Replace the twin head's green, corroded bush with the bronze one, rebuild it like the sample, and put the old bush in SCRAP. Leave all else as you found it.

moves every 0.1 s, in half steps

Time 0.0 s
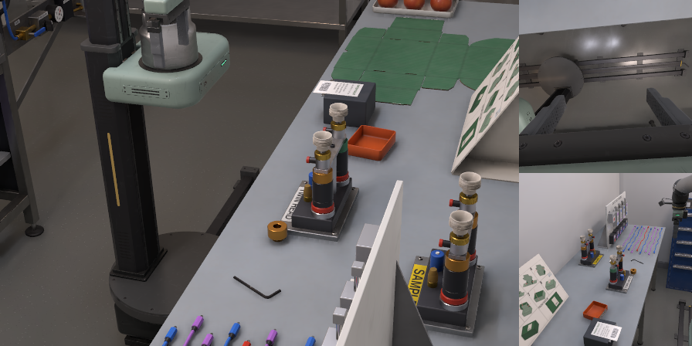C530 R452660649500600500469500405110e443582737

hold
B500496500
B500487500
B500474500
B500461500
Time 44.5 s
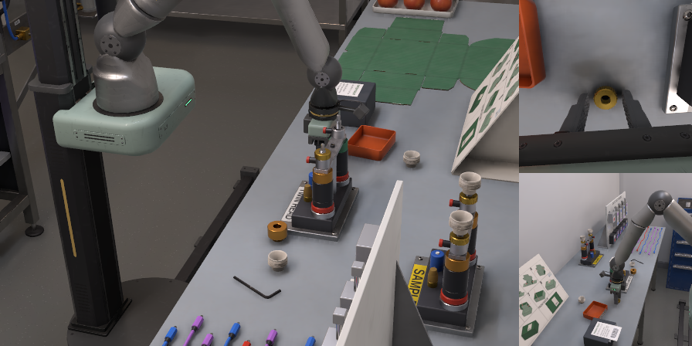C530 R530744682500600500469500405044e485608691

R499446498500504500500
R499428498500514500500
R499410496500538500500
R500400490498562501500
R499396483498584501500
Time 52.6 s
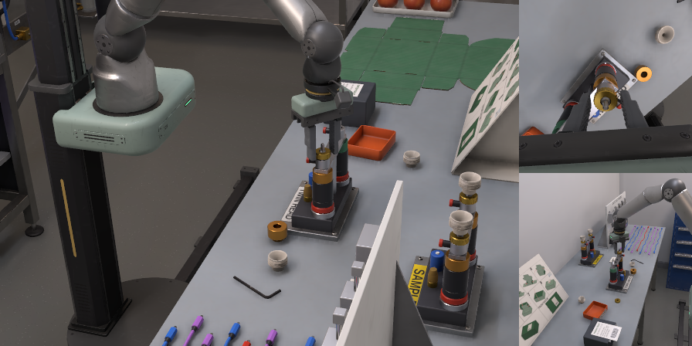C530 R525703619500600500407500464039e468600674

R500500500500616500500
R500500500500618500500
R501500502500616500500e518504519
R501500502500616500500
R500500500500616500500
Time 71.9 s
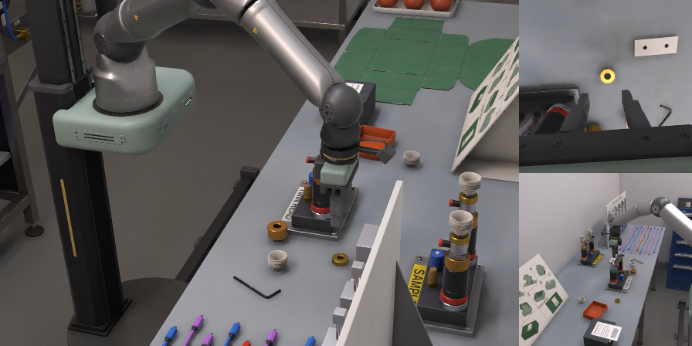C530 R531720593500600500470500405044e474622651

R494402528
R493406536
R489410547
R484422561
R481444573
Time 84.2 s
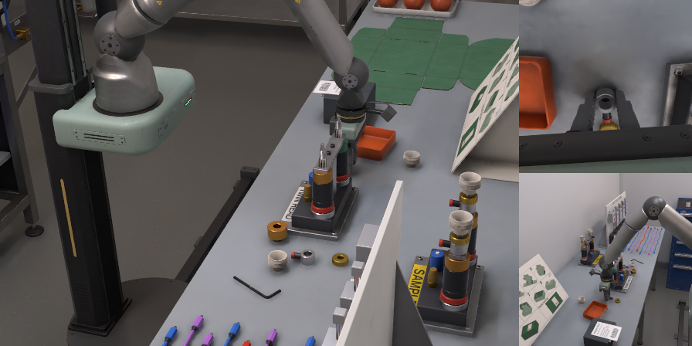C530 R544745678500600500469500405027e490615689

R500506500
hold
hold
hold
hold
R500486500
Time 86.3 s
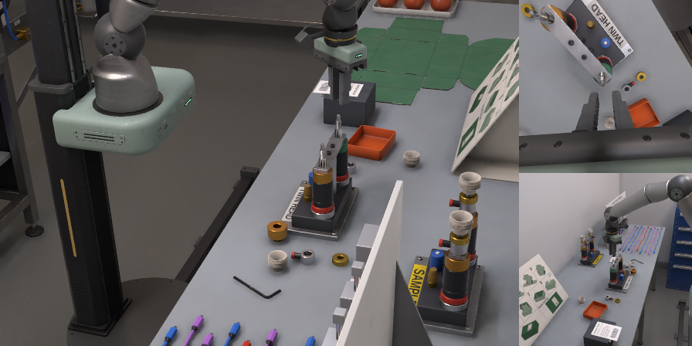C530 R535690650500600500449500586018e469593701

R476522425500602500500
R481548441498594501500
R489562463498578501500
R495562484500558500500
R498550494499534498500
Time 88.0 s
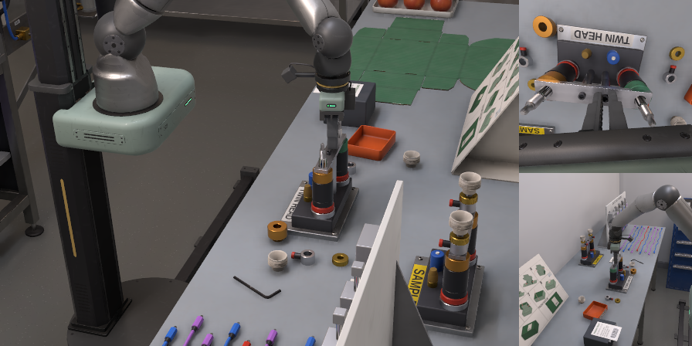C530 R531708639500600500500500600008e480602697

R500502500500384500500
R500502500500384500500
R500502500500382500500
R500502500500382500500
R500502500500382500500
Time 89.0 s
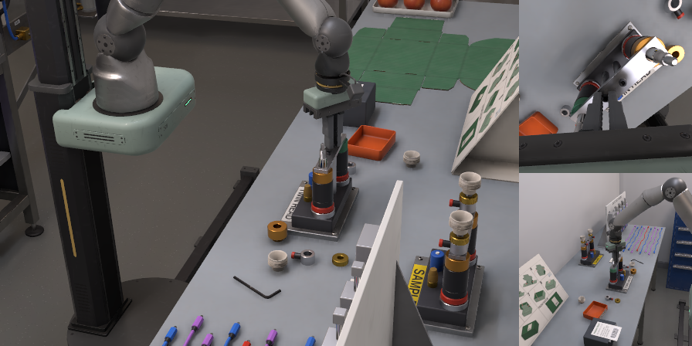C530 R531708639501600500421500439007e469598681

R498502501501384502500
R498502501500382500500
R498502501500382500500
R498502501500384500500
R498502501501384502500
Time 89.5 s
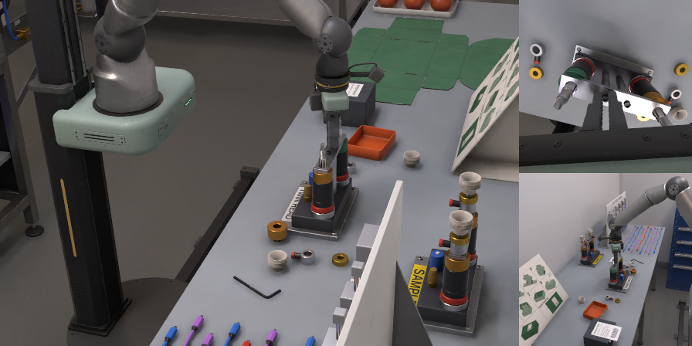C530 R531708639500600500520500402007e465598673

R498502501501384502500
R498502501500384500500
R498502501500382500500
R500502500500382500500
R500502500500384500500
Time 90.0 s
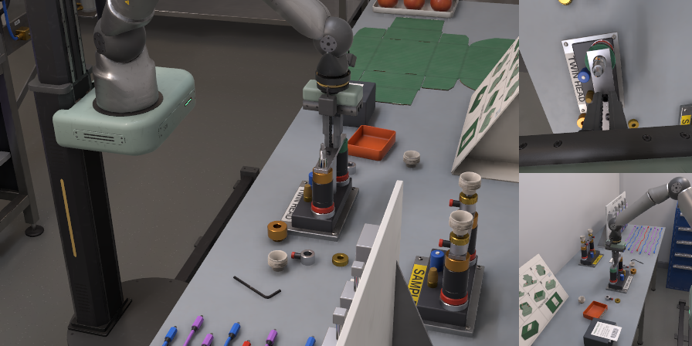C530 R531708639500600500597500475007e460600664

R500502500500384500500
R500502500500390500500
R500502500500418500500
R500502500500450500510
R500502500500476500500
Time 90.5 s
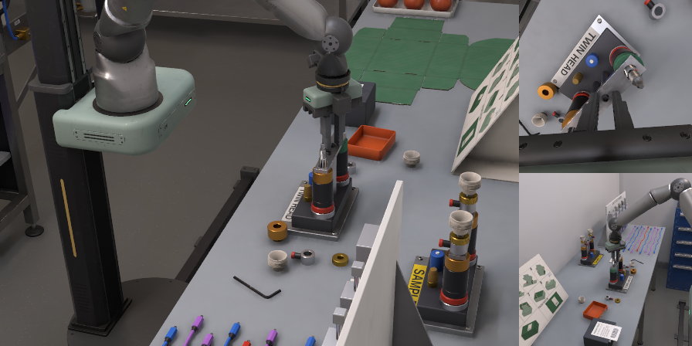C530 R531708639500600500587500549017e456602658

hold
hold
hold
hold
R500500500500550500500
R500500500500598500500
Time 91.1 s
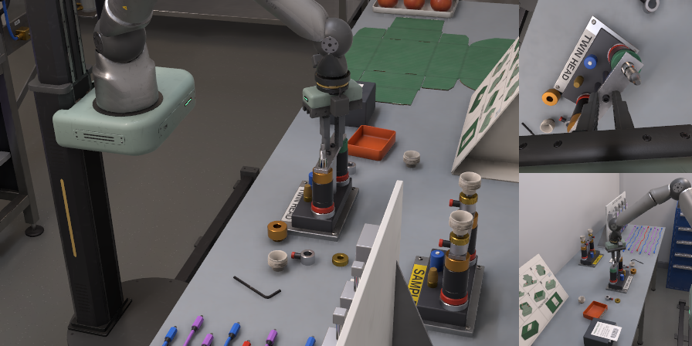C530 R531708639500600500597500525017e457602659

R501498502500614500500
R500500500500616500500
R500500500500618500500
R500500500500618500500
R500500500500616500500
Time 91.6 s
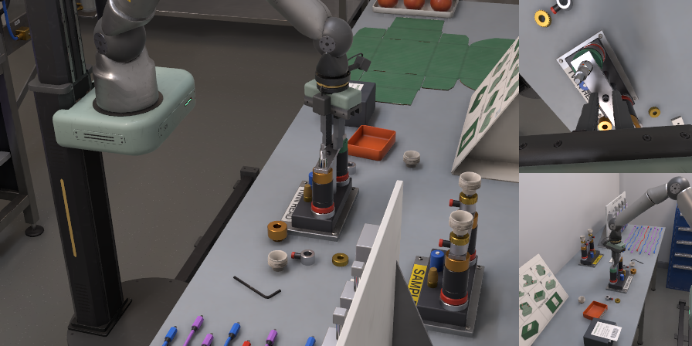C530 R531708639500600500566500425017e462599668

R500500500500616500500
R500500500500616500500
R500500500500616500500
R500500500500616500500e513498523
R500500500500616500500
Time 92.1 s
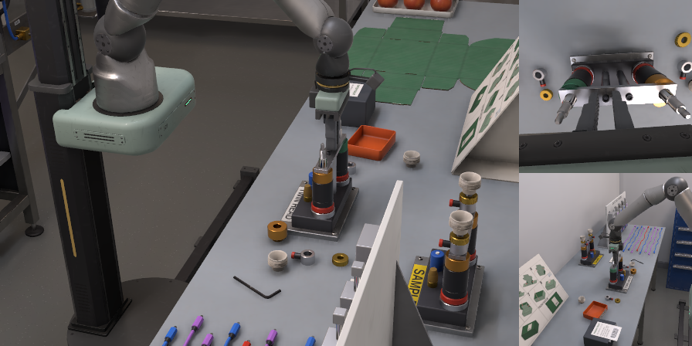C530 R531708639500600500462500408017e466598675

R500500500500618500500
R501500502500618500500
R500500500500616500500
R499500498500616500500
R500500500500616500500
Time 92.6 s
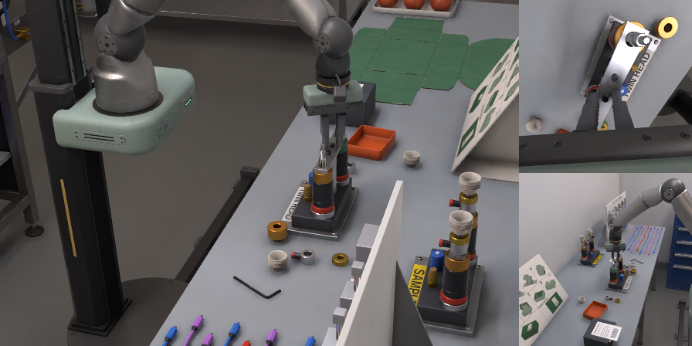C530 R531708639500600500400500494017e471599683

R500500500500616500500
R500500500500616500500
R500500500500616500500
R500500500500618500500
R500500500500618500500
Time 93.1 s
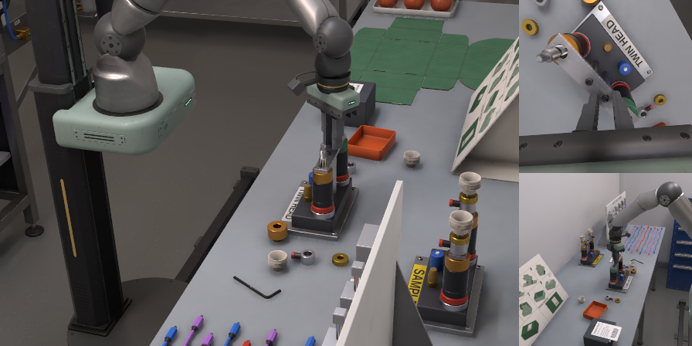C530 R531708639500600500451500587017e477600691

R500500500500616500500
R500502500500610500500
R500500500500582500500
R500500500500550500482
R500500500500522500500
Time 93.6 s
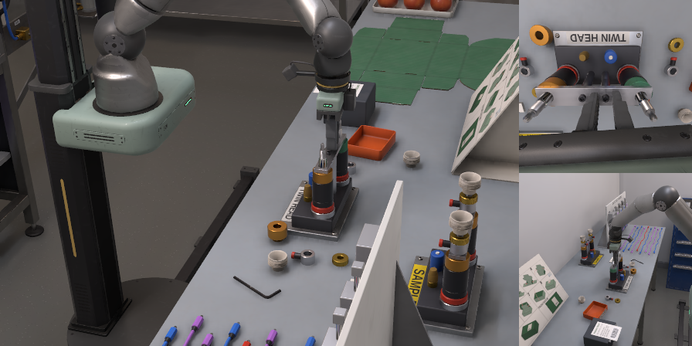C530 R531708639500600501524499597009e481603698

R500500500498506501500
R500500500
R500500500500492500500
R500502500500450500500
R500502500500406500500
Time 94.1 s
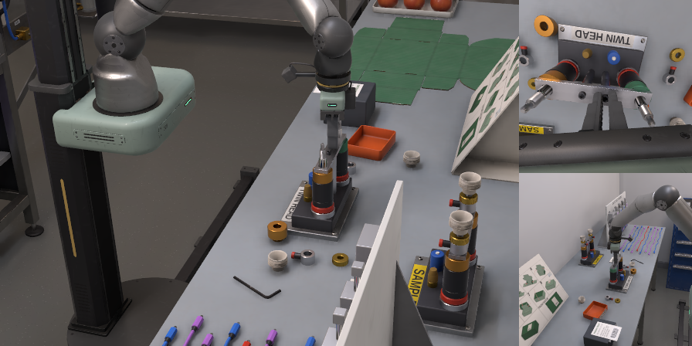C530 R531708639500600500499500600008e480603697

R500502500500388500500
R500502500500384500500
R500502500500382500500
R500502500501382502500
R500502500501384502500
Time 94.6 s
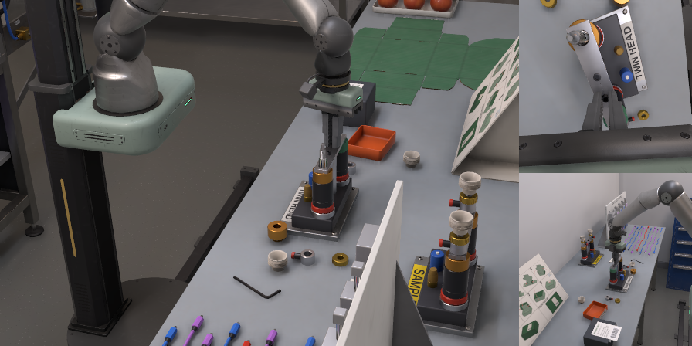C530 R531708639500600500410500544007e475600689

R500502500502384499500
R498502501502384499500
R498502501500384500500
R498502501500384500500
R498502501501382502500
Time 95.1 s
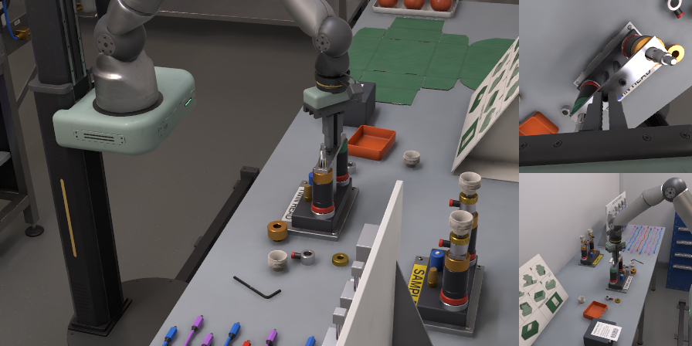C530 R531708639501600500421500439007e469598681

R498502501501382502500
R498502501500384500500
R498502501500384500500
R498502501500384500500
R498502501500384500500
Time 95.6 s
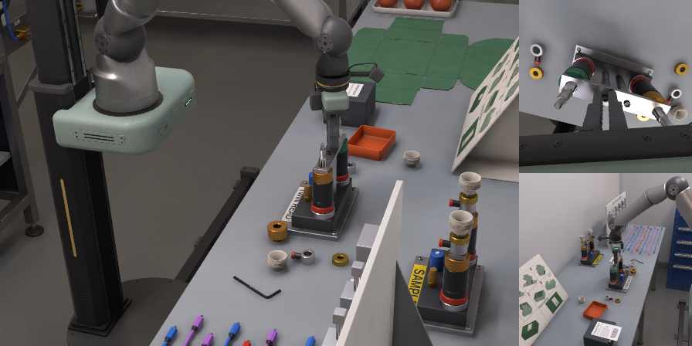C530 R531708639500600500519500402007e465598673

R498502501500382500500
R498502501500382500500
R498502501500384500500
R500502500500384500500
R500502500500384500500
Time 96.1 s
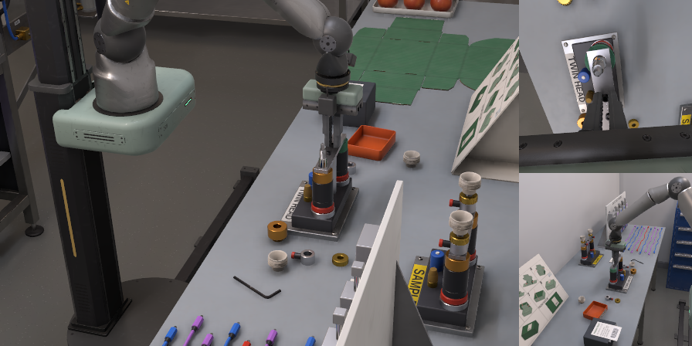C530 R531708639500600500597500474007e460600665

R500502500500384500500e480514462
R500502500500388500500
R500502500500416500500
R500502500500450500510
R500502500500478500500
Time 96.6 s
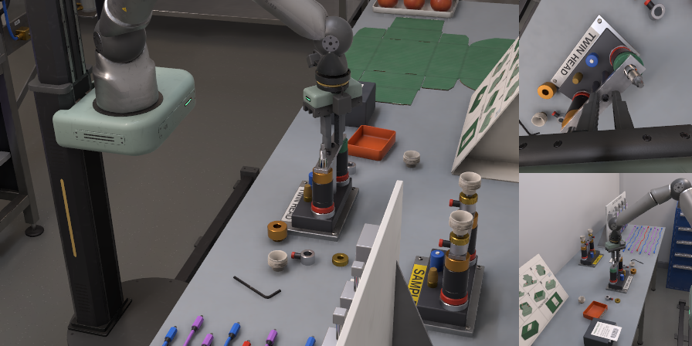C530 R531708639500600500587500549017e456602657

R500502500500494500500
hold
hold
hold
R500500500500550500500
R500500500500600500500
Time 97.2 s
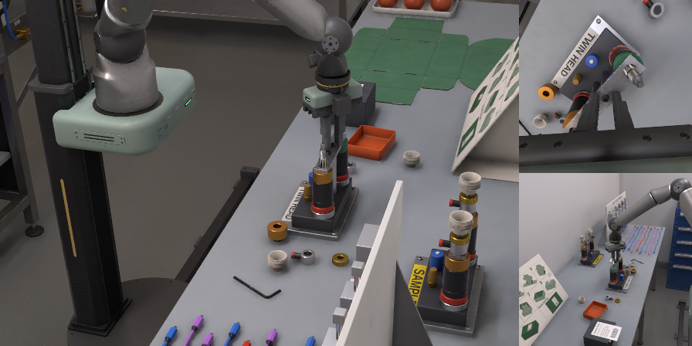C530 R531708639500600500593500536017e457602658

R500500500500616500500
R500500500500616500500
R500500500500616500500
R500500500500616500500
R500500500500616500500
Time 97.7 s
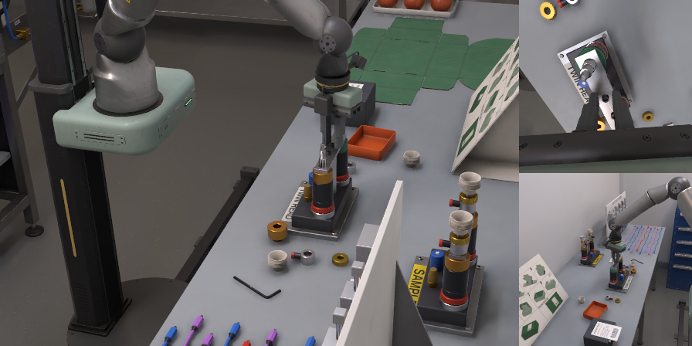C530 R531708639500600500574500433017e461599667

R500500500500616500500
R500500500500618500500
R500500500500616500500
R500500500500616500500
R500500500500616500500
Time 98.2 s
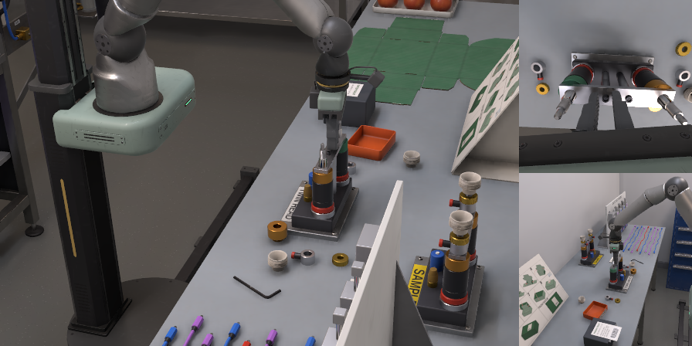C530 R531708639500600500472500404017e466598676

R500500500500616500500
R500500500500618500500
R500500500500618500500
R500500500502616499500
R500500500502616499500
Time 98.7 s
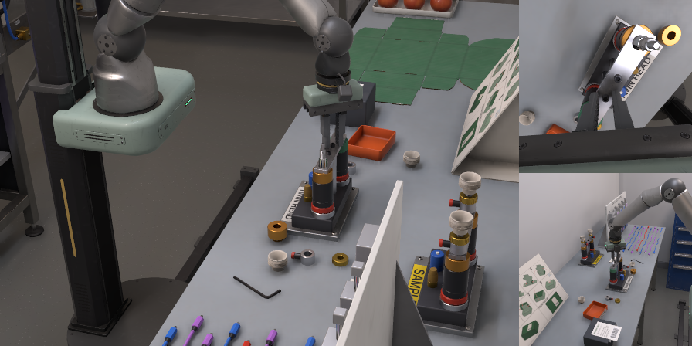C530 R531708639500600500402500482017e471598684

R498500501500616500500
R501500502500616500500
R500500500500616500500
R499500498500616500500
R500502500500616500500
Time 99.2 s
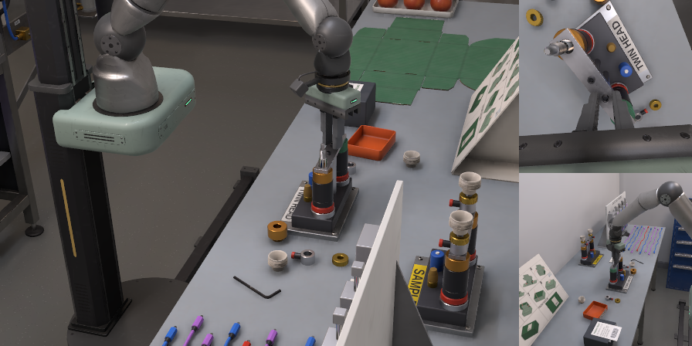C530 R531708639500600500441500580017e476600692

R500500500500618500500
R500500500500612500500
R500500500500582500500
R500500500500550500482
R500500500500524500500
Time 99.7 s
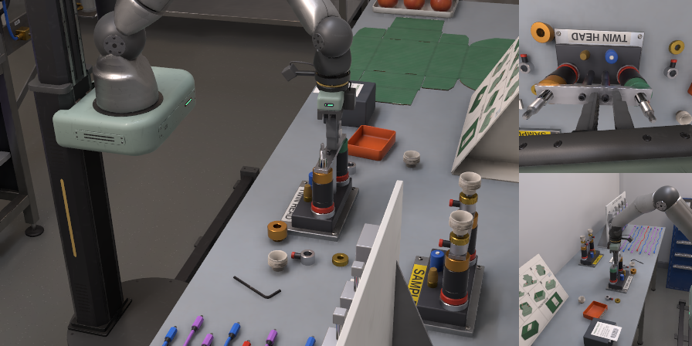C530 R531708639500600500522500598015e481603698

hold
hold
R500502500500490500500
R500502500500450500500
R500502500500406500500
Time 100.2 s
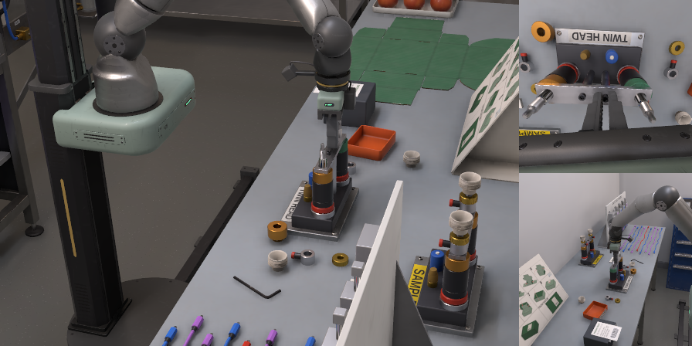C530 R531708639500600500510500600008e480602697

R500502500500386500500
R500502500500384500500
R500502500501384502500
R500502500500384500500
R500502500500382500500
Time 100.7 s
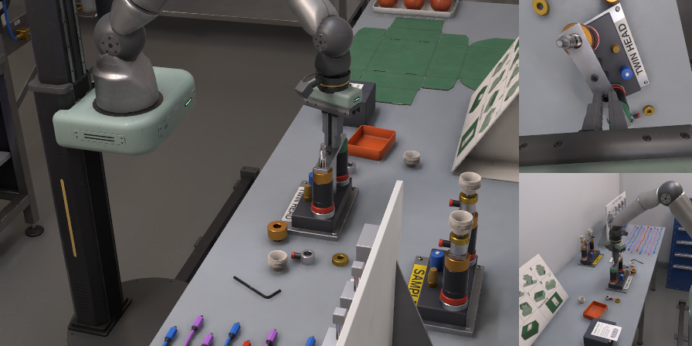C530 R531708639500600500416500554007e475600689

R500502500500382500500
R500502500500384500500
R498502501500384500500
R498502501500384500500
R498502501500384500500e480498465
